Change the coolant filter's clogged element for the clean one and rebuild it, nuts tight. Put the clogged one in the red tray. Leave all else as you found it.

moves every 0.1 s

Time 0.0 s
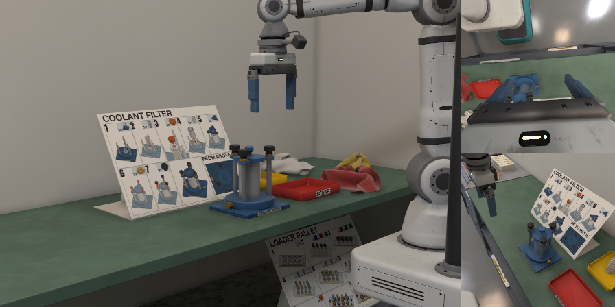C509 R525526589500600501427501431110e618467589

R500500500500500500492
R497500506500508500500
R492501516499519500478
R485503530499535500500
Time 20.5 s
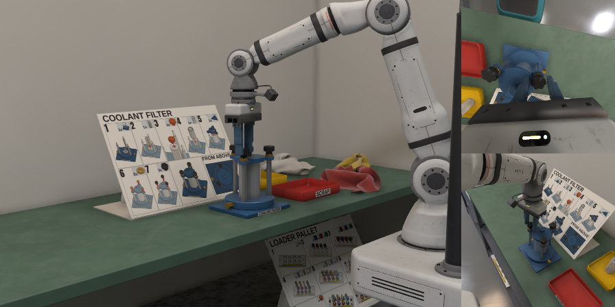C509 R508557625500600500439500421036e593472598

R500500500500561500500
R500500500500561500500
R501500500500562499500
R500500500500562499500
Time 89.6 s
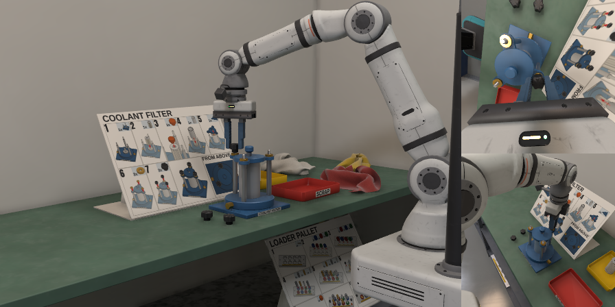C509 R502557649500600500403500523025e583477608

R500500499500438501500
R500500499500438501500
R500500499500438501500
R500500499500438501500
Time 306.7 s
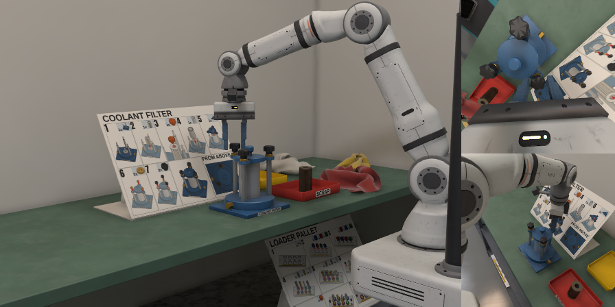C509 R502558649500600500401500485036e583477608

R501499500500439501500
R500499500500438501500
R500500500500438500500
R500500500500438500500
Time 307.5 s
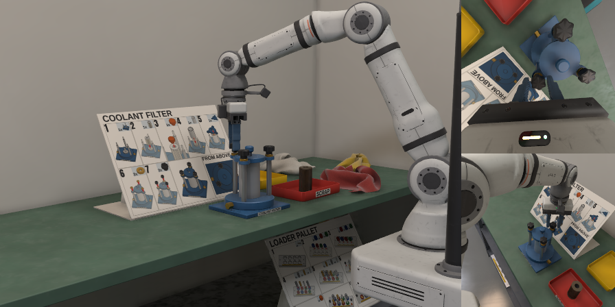C509 R502558649500600500531500405036e583477608

R501499500501438501500
R500500500501438501500
R500500500500438500500
R500500500500438500500
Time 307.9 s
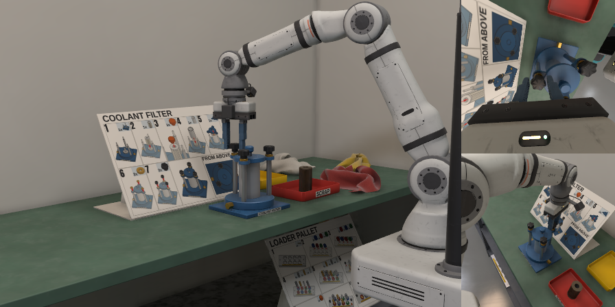C509 R502558649500600500593500463036e583477608

R500500500500438501500
R501499500500443501500
R500500500500463500500
R500500500500485500500
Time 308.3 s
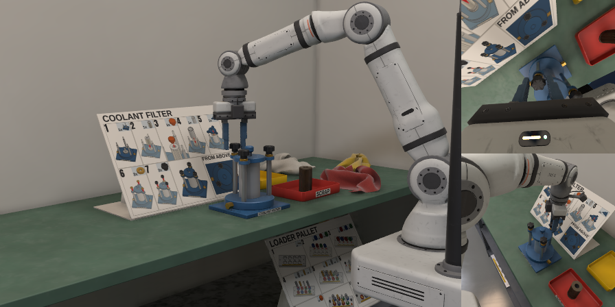C509 R502558649500600500596500527036e583477608

hold
hold
hold
hold
R500500500500500500484
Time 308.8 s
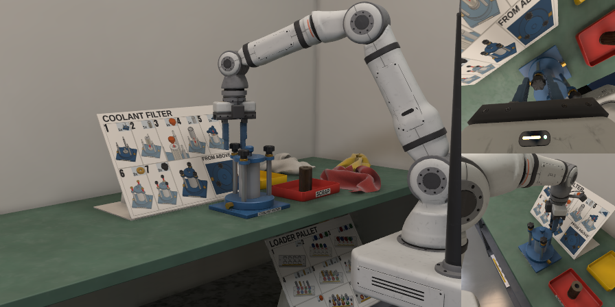C509 R502558649500600500596500527036e583477608

R500500500500505500500
R500500500500525500500
R500500500500547500500
R500500500500559499500
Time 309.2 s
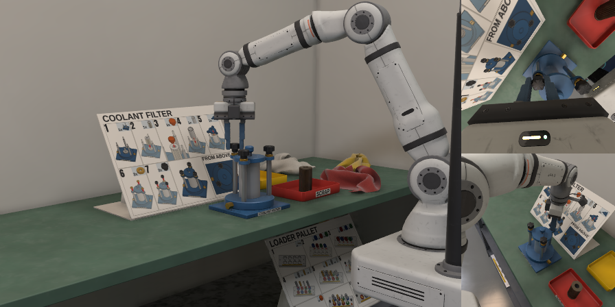C509 R502558649500600500599500484025e583477608

R500500500500561499500
R499500500500562499500
R499500500500562499500
R499500500500562499500
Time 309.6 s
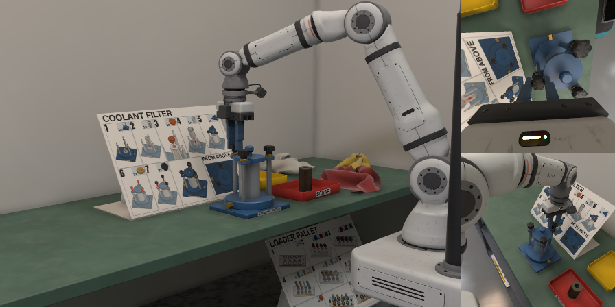C509 R502558649500600500552500414025e583477608

R499500500500562499500
R499500500500562499500
R499500500499562499500
R499500500499562499500
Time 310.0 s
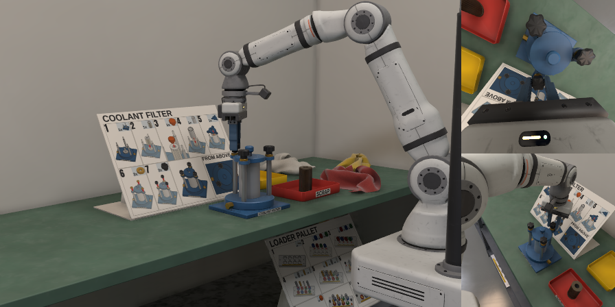C509 R502558648500600500467500405025e583477608

R499500500500561499500
R499500501500561500500
R499500501500562500500
R499500501500562499500
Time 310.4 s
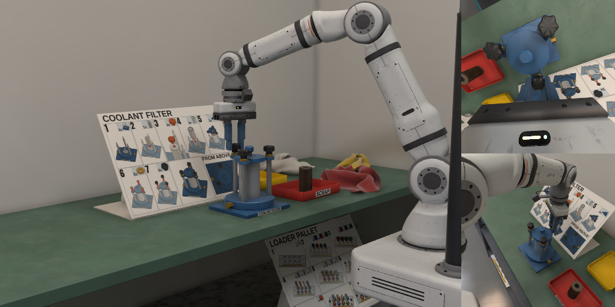C509 R502558648500600500407500464025e583477608

R499500501500562499500
R499500501500562499500
R500500501500562500500
R500500501500562500500
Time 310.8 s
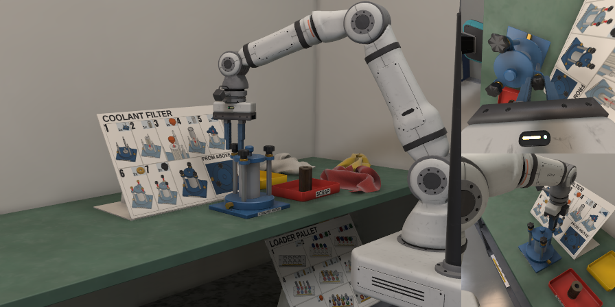C509 R502558648500600500412500548025e583477608

R500500501500562499500
R500500501500562499500
R500500501499562499500
R500500501499562499500
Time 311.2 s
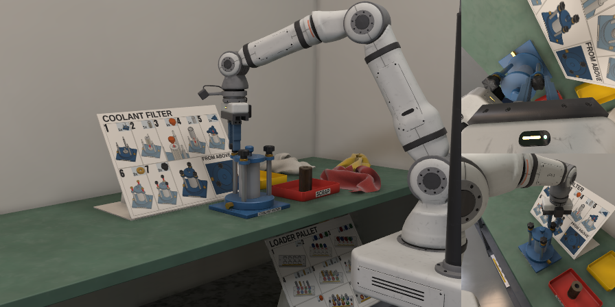C509 R502558648500600500480500598025e583477608

R500500501500558499500
R500500500500537499500
R500500500500515500500
hold
